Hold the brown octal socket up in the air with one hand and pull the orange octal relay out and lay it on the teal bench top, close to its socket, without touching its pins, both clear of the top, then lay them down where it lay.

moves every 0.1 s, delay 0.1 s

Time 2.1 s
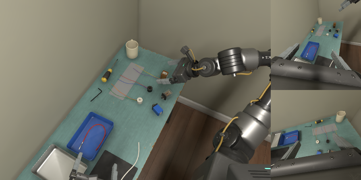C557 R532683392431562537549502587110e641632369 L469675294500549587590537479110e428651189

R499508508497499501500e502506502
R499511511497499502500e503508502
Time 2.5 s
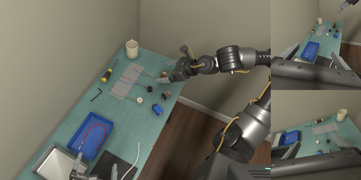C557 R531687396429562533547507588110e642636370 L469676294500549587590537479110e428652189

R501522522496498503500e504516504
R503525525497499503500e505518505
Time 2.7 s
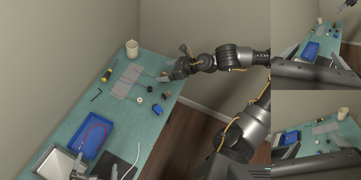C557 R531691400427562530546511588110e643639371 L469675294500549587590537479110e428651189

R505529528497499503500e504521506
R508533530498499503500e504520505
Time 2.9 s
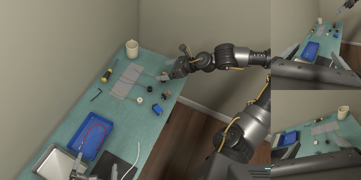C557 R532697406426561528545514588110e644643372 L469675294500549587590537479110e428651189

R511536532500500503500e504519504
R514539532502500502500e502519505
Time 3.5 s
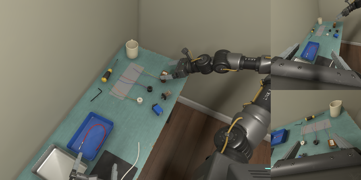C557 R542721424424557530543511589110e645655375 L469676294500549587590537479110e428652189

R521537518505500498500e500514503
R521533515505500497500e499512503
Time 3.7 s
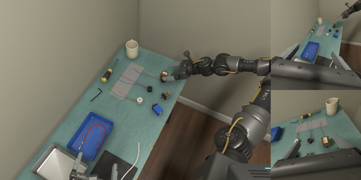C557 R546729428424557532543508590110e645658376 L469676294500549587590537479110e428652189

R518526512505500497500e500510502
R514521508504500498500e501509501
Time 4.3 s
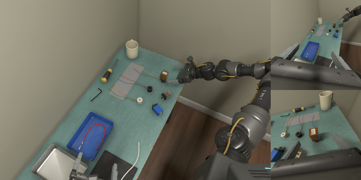C557 R553739432426557535543500590110e645661376 L469676294500549587590537479110e428651189

hold
R499501500500500500460
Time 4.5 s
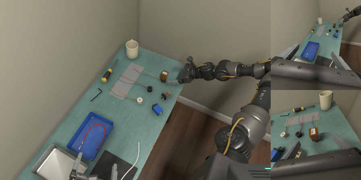C557 R553739431426557535543500590110e645661377 L469676294500549587590537479110e428651189

R493506500500503500460
R486513500500505499460
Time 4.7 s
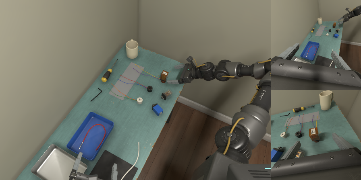C557 R552740432427557536544500590095e645662377 L469675294500549587590537479110e428651189

R479518503500505499465
R478519507
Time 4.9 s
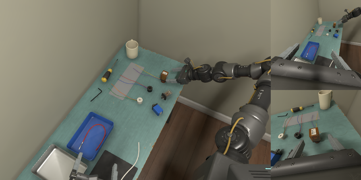C557 R548744432428558539547500588066e642665380 L469675294500549587590537479110e428651189

R481516509
R487511507
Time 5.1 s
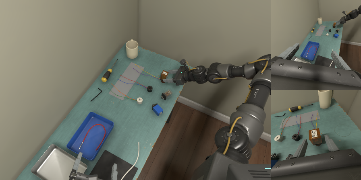C557 R544747434429558539548500588060e638668383 L469676294500549587590537479110e428651189

R493505504
hold
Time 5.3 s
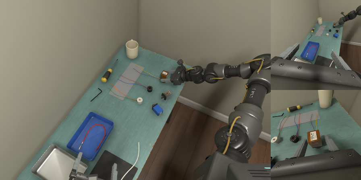C557 R542749435429558539548500588060e636669384 L469675294500549587590537479110e428651189

hold
hold
hold
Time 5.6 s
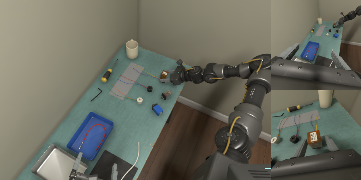C557 R542749435429558539548500588060e636669385 L469675294500549587590537479110e428651189

R500500500500500500460 L500500500500500500460
R500500499500500500460 L500500500500500500460
R500500499500500500460 L500500500500500500460
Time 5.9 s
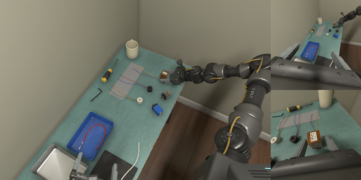C557 R542749435429558539548500588056e636669385 L469676294500549587590537479100e428652189

R500500500500500500460 L500500499500500500460
R500500500500500500460 L500500499500500500466
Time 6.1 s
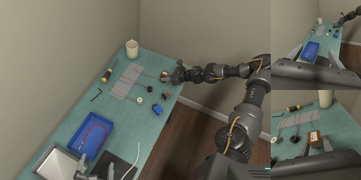C557 R542749435429558539548500588035e636669385 L469676294500549587590537479071e428652189

hold
hold
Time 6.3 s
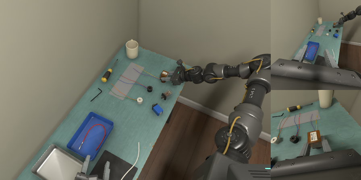C557 R542749435429558539548500588035e636669385 L469676294500549587590537479052e428652189

hold
R500494500 L500501503
R500482500 L501502507500501499500
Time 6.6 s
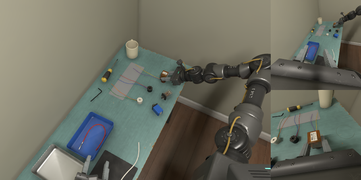C557 R542749435429558539548500588034e636669384 L469676294500549587590537479052e428652190

R500468500 L501504512500502498500
R499458498499500500500 L502506515500503497500
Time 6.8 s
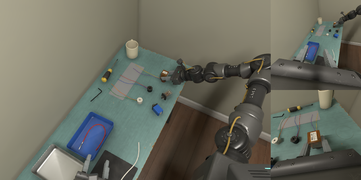C557 R542744435429558539548500588034e638667383 L469676296501549587591537478052e428653191

R495455494495502501500 L502508518499504497500
R489459487489504502500 L502509521499505497500
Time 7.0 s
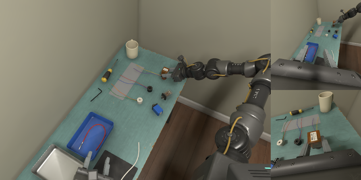C557 R542735435429558539548501587034e641664380 L470678299504549587591535476052e427656195

R484471482485506503500 L502509522500505496500
R482482480483507503500e497506503 L502510522500504496500
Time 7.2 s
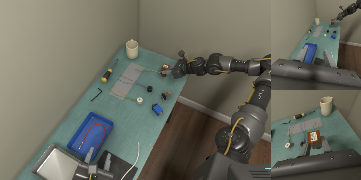C557 R539728432429560536551509585034e641663380 L470679304508550586590532473052e427659198

R481490479482507503500e493508506 L503509522500504496500
R480491478481507503500 L503509522500504497500
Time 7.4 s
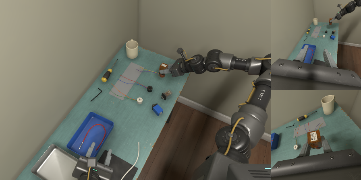C557 R536725428429563532555521581034e640665381 L471681308512550586591530470052e427662202

R481493477481507503500 L503508522500504496500
R481492477482508503500 L502509522499504496500
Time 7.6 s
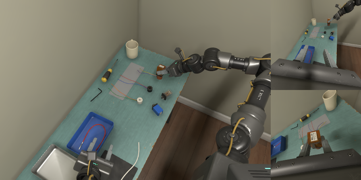C557 R532723423429565527559532574034e638666383 L472683313516550585590528467052e427665205

R481492477482508503500 L502509522500504496500
R481492478482507503500 L502509522500505497500
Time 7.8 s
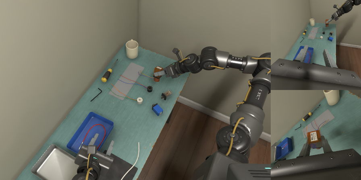C557 R528722419429567523562543566034e636667385 L472685318520550584590525464052e428668209

R481492478482507504500 L502509522500505497500
R481492478482507504500 L502508522499504496500
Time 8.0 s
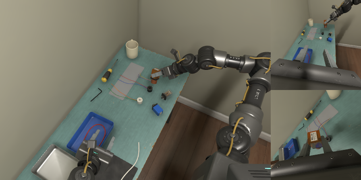C557 R524720414428567518564552557034e633668386 L473687322524549584589523461052e428670213

R481491478482507503500 L502509522499504496500
R481491477481507503500 L503508522500504496500
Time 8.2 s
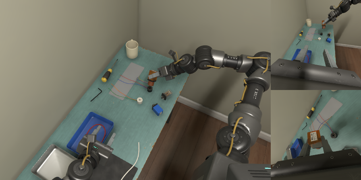C557 R520719410427567514565561546034e631669388 L473689327528550582589520458052e429672217

R481491477481508503500 L503509522500504496500
R481491477482508503500 L502509521500504496500
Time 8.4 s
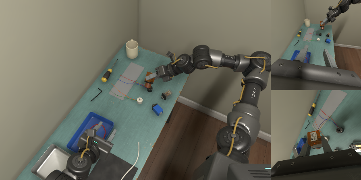C557 R516717406426567508565568534034e628670389 L474690331532549581588517456052e430674220

R481491477482507503500 L502508522500504497500
R480491477481507504500 L502509522500504497500
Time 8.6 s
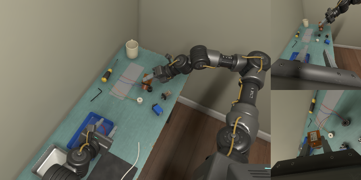C557 R512715401425566504565573522034e625671391 L474692336536548580587514453052e432676224

R481491478482507504500 L502509522499504496500
R481490478482507503500 L502509522499504496500
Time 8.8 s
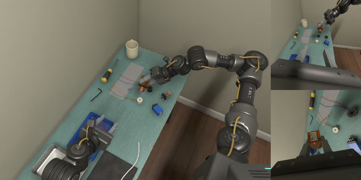C557 R508714397423564499564577508034e623672392 L475694340539548579586513450052e433677228

R481490479482507503500 L502508522500504497500
R480490478482507503500 L502508521500504497500
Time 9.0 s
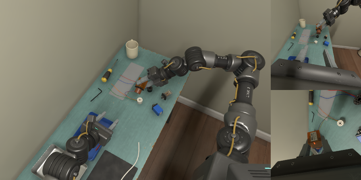C557 R504712393422562495562578496034e620673393 L476696345543547577585510447052e435677233

R481491478482507504500 L502508521500504496500
R481491478482508504500 L502508521500504496500
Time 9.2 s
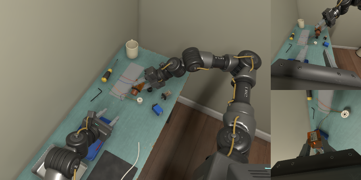C557 R500710388420559492560578483034e617674394 L476698349546546576583508445052e438678237

R482491480482507503500 L503508521500504497500
R484491481484506503500 L502507519499504497500
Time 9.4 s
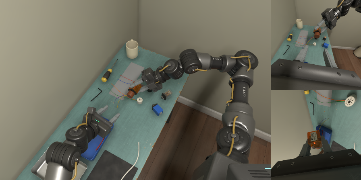C557 R496708384418556489556577469034e614675395 L477699354550545574581505442052e440678241

R487493484487505502500 L502506516499503497500
R490494488490504502500 L501504511500502498500
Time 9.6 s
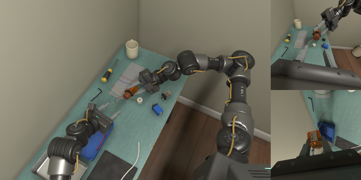C557 R493707381416553486553574459034e612676396 L477701357553545572580503440052e443678245

R493495493494503501500 L501502507
R497498496497501501500
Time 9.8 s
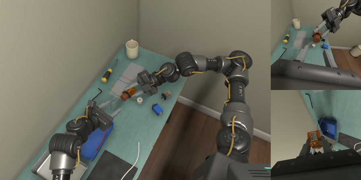C557 R491706379415551485551572453034e611676396 L477702360554544572579502439052e444678247

L500500500500500500500
hold
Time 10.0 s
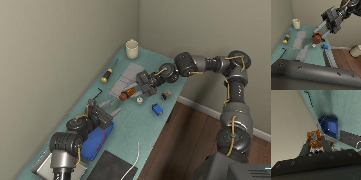C557 R490705378415550485550571451034e611676396 L478702360554544572579502439052e444678247

hold
hold
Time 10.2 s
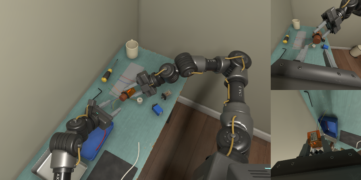C557 R490705378415550485550571451034e611676396 L478702360555544571579502439052e444678247

hold
hold
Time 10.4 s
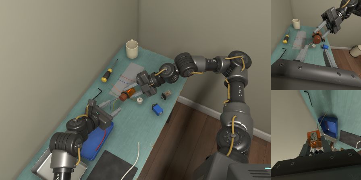C557 R490705378415550485550571451034e611676396 L478702360554544571579502439052e444678247

hold
hold
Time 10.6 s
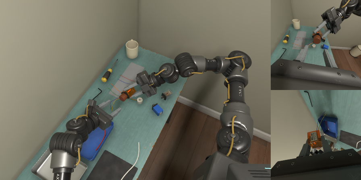C557 R490705378415550485550571451034e611676396 L478702360554544571579502439052e444678247

hold
hold
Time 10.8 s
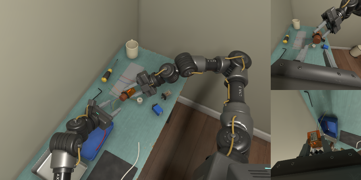C557 R490705378415550485550571451034e611676396 L478702360554544571579502439052e444678247

hold
hold
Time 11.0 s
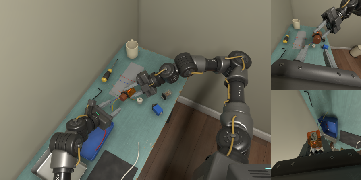C557 R490705378415550485550571451034e611676396 L478702360554544571579502439052e444678247

hold
hold
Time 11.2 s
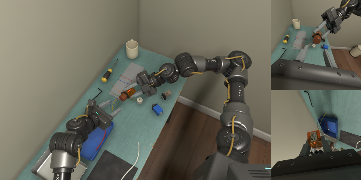C557 R490705378415550485550571451034e611676396 L478702360554544571579502439052e444678247

L506501509
L513502518
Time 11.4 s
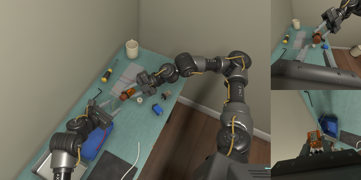C557 R490705378415550485550571451034e611676396 L478702360554544572579502439052e445678248

L519503524
L518503524
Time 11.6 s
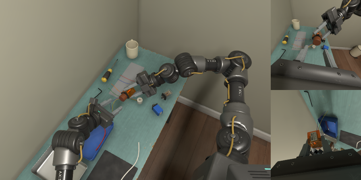C557 R490705378415550485550571452034e611676396 L481703364555544571579502439052e448677253

L515503520
L511502514
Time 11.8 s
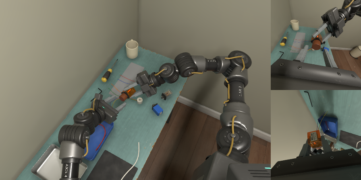C557 R490706378415550485550571451034e611676396 L485703369555544571579502438052e452677257

L506501507
hold
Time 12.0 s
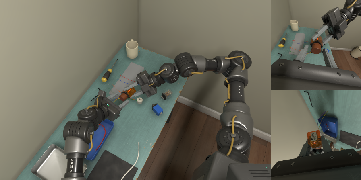C557 R490705378415550485550571451034e611676396 L487704372555544571579502438052e454676259

hold
hold
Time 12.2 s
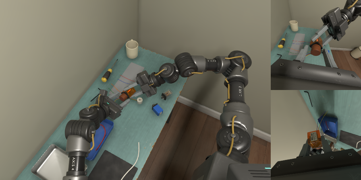C557 R490705378415550485550571451034e611676396 L487704372554544571579502439052e454676259

hold
L500499500500500500460
L500499500500500500460
L500500500500500500460
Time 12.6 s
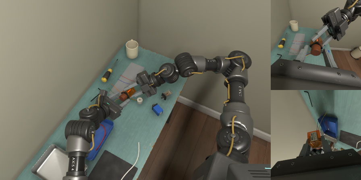C557 R490705378415550485550571451034e611676396 L487704372554544571579502439051e454676259

L500500499500500500460
R500499499 L500500499500500500468
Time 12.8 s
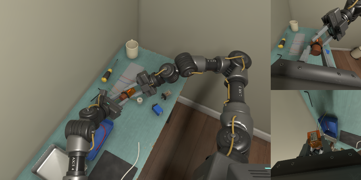C557 R490706378415550485550571451034e611676396 L487704372555544571579502439031e454676259

hold
hold
